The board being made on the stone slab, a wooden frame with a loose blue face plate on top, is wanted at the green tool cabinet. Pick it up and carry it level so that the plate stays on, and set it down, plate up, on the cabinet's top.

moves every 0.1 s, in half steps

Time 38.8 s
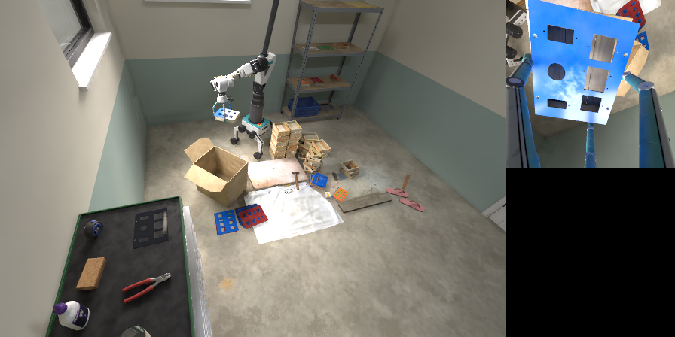C546 R452767664501600499437500422145t500382690i546530705m445531700e432733747

R500436503e492438494
R500436503e493440492
R503442502e495444493
R503442502e495444493
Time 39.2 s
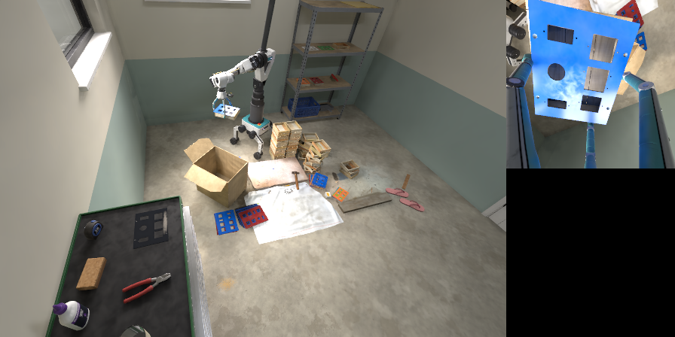C546 R452759664501600499437500422145t500382690i546530705m445531700e431724747

R500444503500500500500e497444495
R499440504e497440495
R500436503e497438495
R502432504e495434493
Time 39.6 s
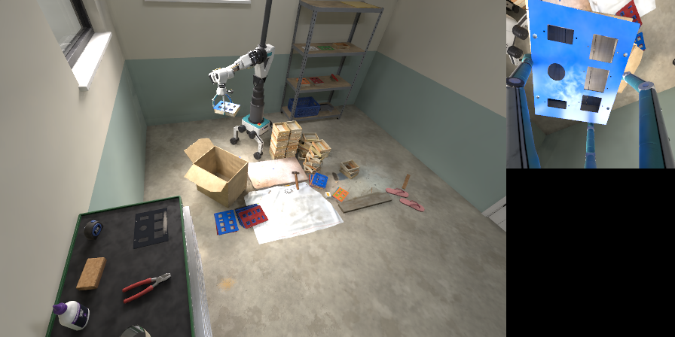C546 R452750664501600499437500422145t500382690i546530705m445531700e430716747

R502436504500500500500e497438495
R500436503e497436495
R500438503e497436495
R500438503e497436495
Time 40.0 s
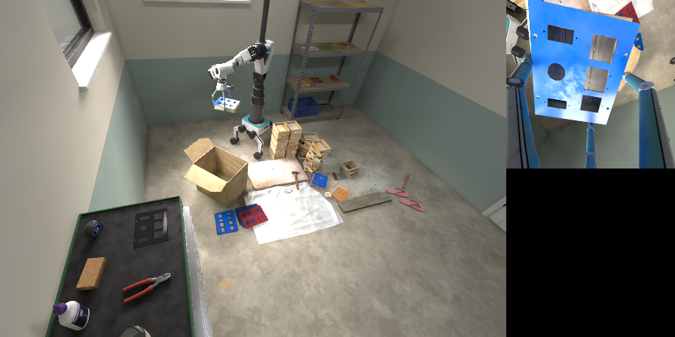C546 R452741664501600499437500422145t500382690i546530705m445531700e429706747

R500440503e498440496
R502436504500500500500e499438494
R500434503e499436494
R502432504e499434494
